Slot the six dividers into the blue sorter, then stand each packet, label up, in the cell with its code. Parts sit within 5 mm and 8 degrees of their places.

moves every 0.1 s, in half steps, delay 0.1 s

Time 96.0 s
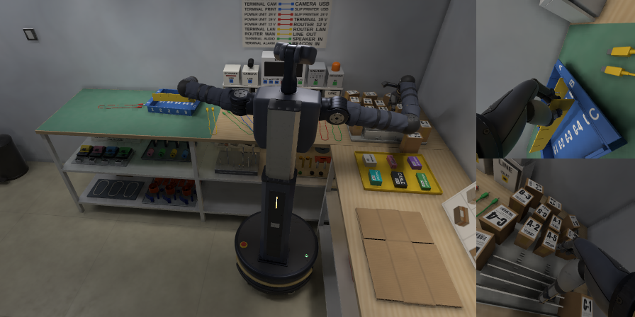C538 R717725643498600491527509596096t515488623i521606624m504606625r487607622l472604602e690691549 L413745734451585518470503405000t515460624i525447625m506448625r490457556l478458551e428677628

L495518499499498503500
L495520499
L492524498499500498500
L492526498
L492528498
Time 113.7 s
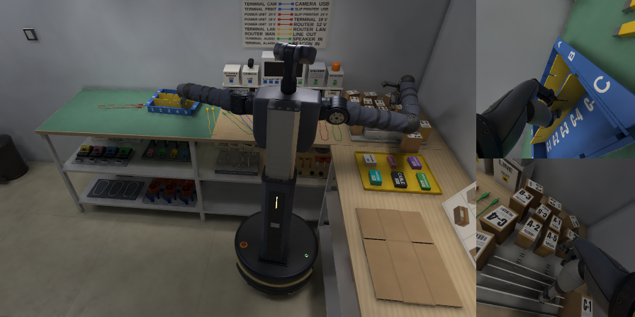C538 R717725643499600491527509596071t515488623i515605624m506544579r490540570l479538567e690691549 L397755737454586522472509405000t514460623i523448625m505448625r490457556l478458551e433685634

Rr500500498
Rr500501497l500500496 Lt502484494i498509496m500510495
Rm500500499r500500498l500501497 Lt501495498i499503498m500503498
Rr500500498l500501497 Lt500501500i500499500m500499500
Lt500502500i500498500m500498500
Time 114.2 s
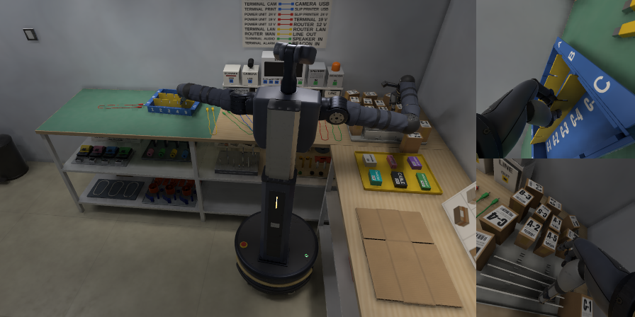C538 R717725643499600491527509596071t515488623i515605624m506543575r490541567l478539560e690691549 L397755737454586522472509405000t514461623i523447625m504447625r490457556l478458551e433685634

Lt500503500i500497500m500497500
Lt500503500i500496500m500496500
Li500497500m500497500
Lt501502500i501497500m501496500r500502504l500502504
Lt501501501r500501503l500501503
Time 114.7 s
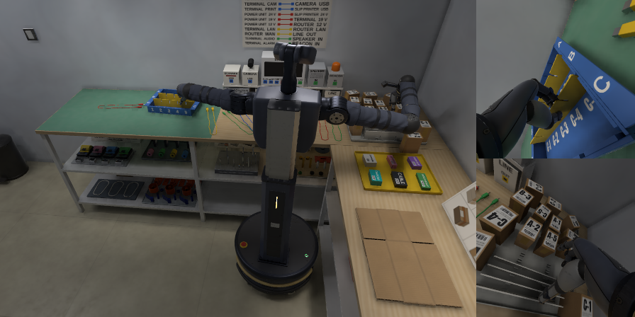C538 R717724643499600491527509596071t515488623i515605624m506543575r490540566l478539560e690691549 L397755737454586522472509404007t513465624i523442625m504442625r490457556l478458551e433685634

L500492500t501501501i501498501m502498500r500502507l501502506
L502482499t501501501r500501504l501500503
L510466494i500499500l500500503
L522454486r500500502l500500502
L539450479r500500502
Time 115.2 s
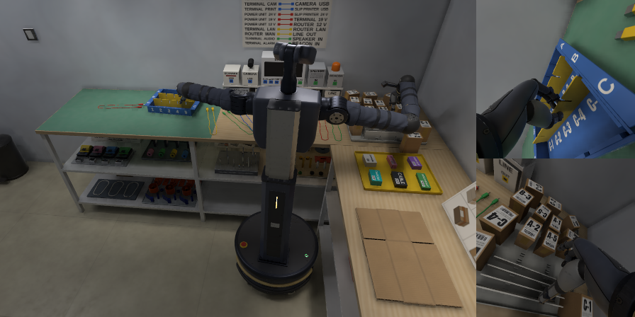C538 R717725643499600491527509596071t515488623i515605624m506543575r490540566l478539560e690691549 L398750736454586522472509405011t515466625i524440625m506440625r490460562l478460557e430680631

L554454469r500500502
L567456464r500500502l500500501
L572454461
L577456458
L581464456
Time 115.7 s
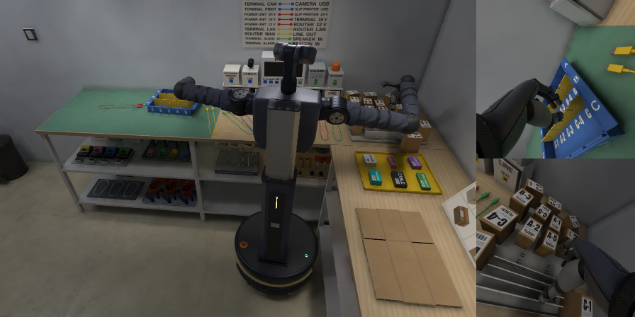C538 R717724643499600491527509596071t515488623i515605624m506543575r490540566l478539560e690691549 L414738727454586522472510405011t515466625i524440625m506440625r490460565l478460559e423677616

L582474455l501501501
L585480455
L585484455
L584484453
L582484455
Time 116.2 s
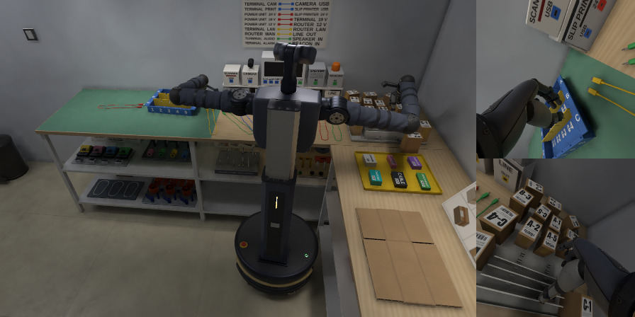C538 R717724643499600491527509596071t515488623i515605624m506543575r490540566l478539560e690691549 L437731715454586523472510405011t515466625i524440625m506440625r490460566l479461560e420679608

L579486457
L562490467
L543494478
L522498489
L507500496
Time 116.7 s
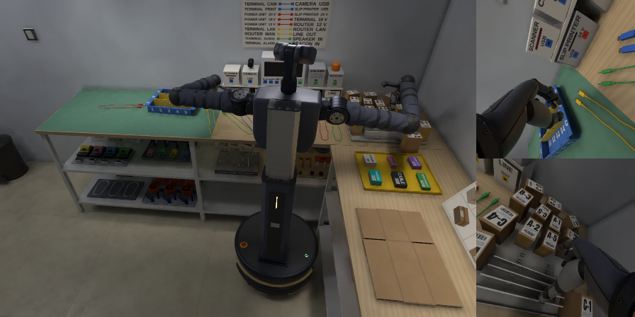C538 R717725643499600491527509596071t515488623i515605624m506543575r490540566l478539560e690691549 L453728707454586522472510405011t515466625i524440625m506440625r490460566l479461560e420678609

hold
hold
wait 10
Rt500501500i500498501
R500502500t500509502i500485502
R500504500t500512501i500483501
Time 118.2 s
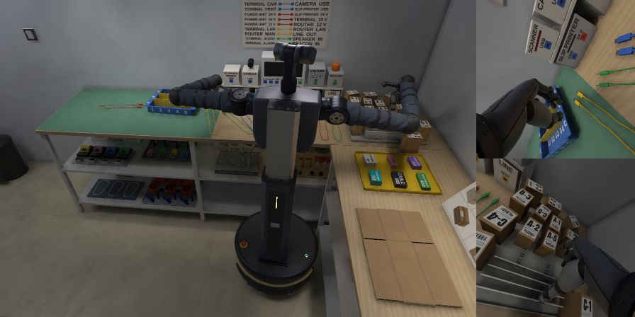C538 R717725643499600491527509596066t515490624i515601625m506543575r490540566l478539560e690691549 L453729706454586522472509405011t515466625i524440625m506440625r490460566l479461560e420678609

R500506500t500515501i500487500
R500508500t500511500i500490500
R500510500t500511500i500487500
R500510500t500512500i500488500
R500510500t500511500i500488500
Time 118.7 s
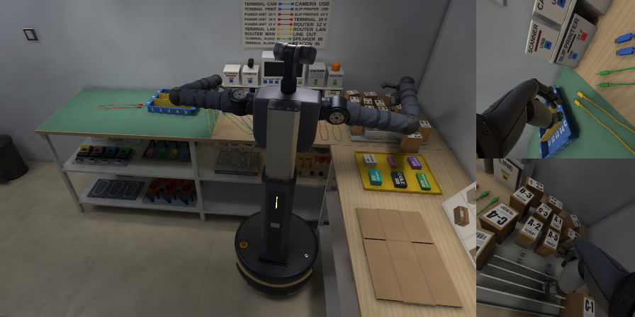C538 R717727643499600491527509596035t515510625i515577625m506543575r490540566l478539560e690692549 L453729706454586522472509405011t515466625i524440625m506440625r490460566l479461560e420678609

R500510500t500510500i500488500
R500512500t500509500i500488500
R500510500t500509500
R500510500t500511500i500494500
R500510500t500511500i500496500
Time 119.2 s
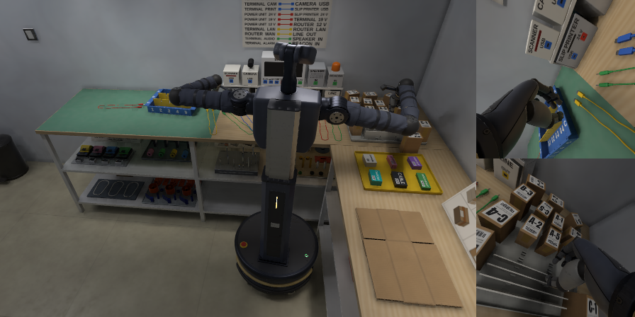C538 R717730643499600491527509596012t515525625i515563626m506543574r490540566l478539560e689694549 L453729706454586522472509405011t515466625i524440625m506440625r490460566l479461560e420678609

R499512498t500504499i501494499m500500499
R500510500t500502500i500499500m500501500
R498510501t500503499i500497499
R500510500t501508498i501494498m500500498r500500498l501500498
R500512500t500502500i500501500m500499500r500499500l501500500
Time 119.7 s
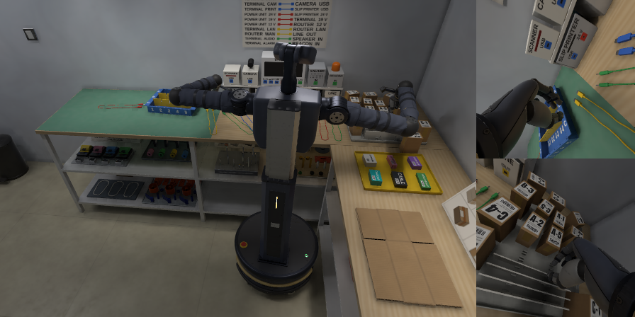C538 R716733643499600491527509596001t516534624i516557624m506544574r490540566l479539559e689695548 L453729706454586522472509405011t515466625i524440625m506440625r490460566l479461560e420678609

R500510500r500500501
R500512500500498500500m500500501r500500501
R500510500
R499512498
R499510498
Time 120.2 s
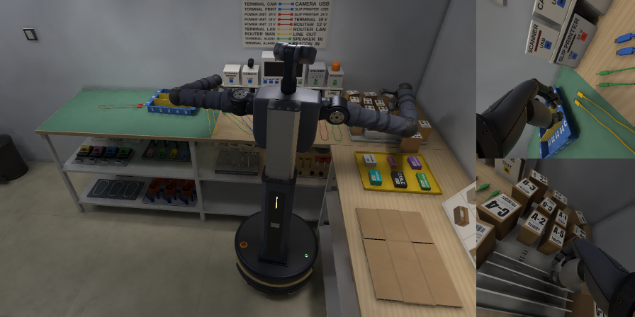C538 R716736643499600491527509596003t515533624i516559625m506544574r490540566l479539559e689696548 L453729706454586522472509405011t515466625i524440625m506440625r490460566l479461560e420678609

R498512501
R498512501
R500520500
R500528500
R500542500
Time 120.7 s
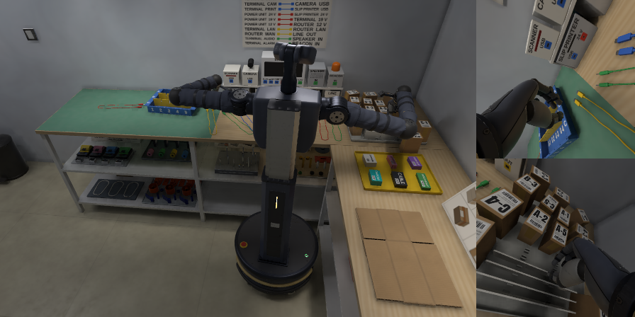C538 R716741643499600491526509596003t515533624i516559625m506544574r490540566l479539559e688698548 L453729706454586522472509405011t515466625i524440625m506440625r490460566l479461560e420678609

R500550500
R500550500
R500542500
R500528500
R500516500
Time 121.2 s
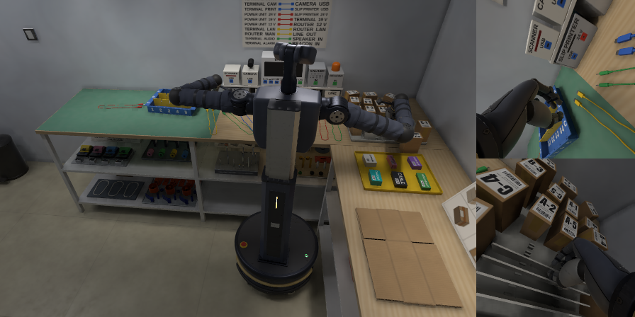C538 R716752643498600491526509596003t515533624i516559625m506544574r490540566l479539559e687704548 L453729706454586522472509405011t515466625i524440625m506440625r490460566l479461560e420678609

R500506500
hold
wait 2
Lt500505501i500493502m500503497
Lt499519502i498479503m499513485
Lt500534501i498466501m499517467
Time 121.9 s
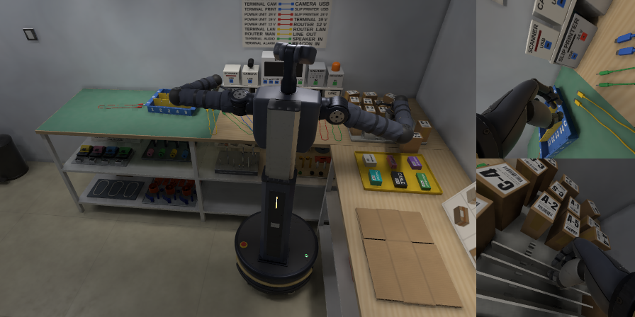C538 R716753643499600491527509596003t515533624i516559625m506544574r490540566l479539559e686704548 L453729706454586522472509405015t515469625i524435626m506442623r490460566l479461560e420678609

Lt501538497i495465497m499511460
Lt501528496i495476496m501502468
Li494488497m501499483
Lm501500493
hold
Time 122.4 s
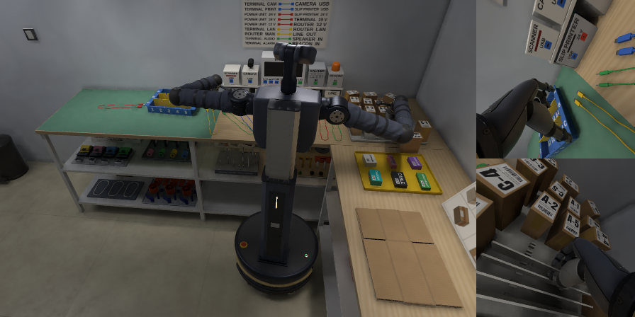C538 R716753643499600491526509596003t515533624i516559625m506544574r490540566l479539559e686704548 L453729706454586522472509405071t515512623i517395624m506456576r490460566l479461560e420678609

hold
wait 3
R500500496t500504500i500498500
R499500494t500505500i500496500
Rt499505500
Rt500505500i501496500
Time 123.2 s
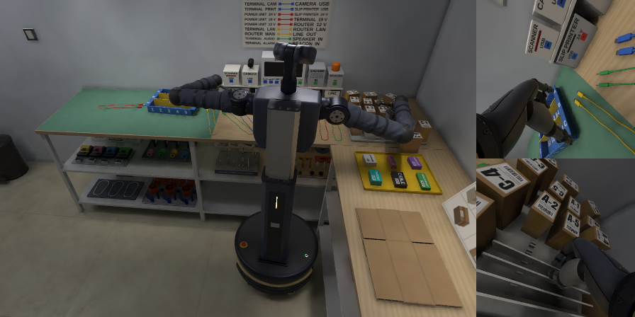C538 R716753642499600491526509596000t515537624i516557625m506544574r490540566l479539559e686704547 L453729706454586522472509405071t515512623i515396624m506457574r490460566l479461560e420678609

Rt500505500i501496500
Rt500505500i500496500
Rt500503499i500497499
Rt501507497i501493497m500500497r500500497l500500498
Rt501508496i501492496 L504500500500494500500
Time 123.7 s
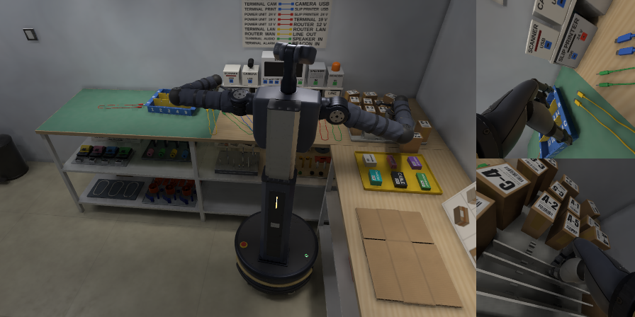C538 R716753642499600491526509596000t515540625i516555626m506544574r490540566l479539559e686704547 L453729706454586522472509405071t515512623i515396624m506457574r490460566l479461560e420678609

R500498500t501510497i502491497m500500497r500500497l501500497 L508498498499488498500
R500488500m500500497r500500497 L512498497497480495500
R500472500m500500497r500500497l501500498 L515498498496474493500
R500450500m500500497r500500497l500500498 L518500496496468493500
R500430500 L520500495498464492500
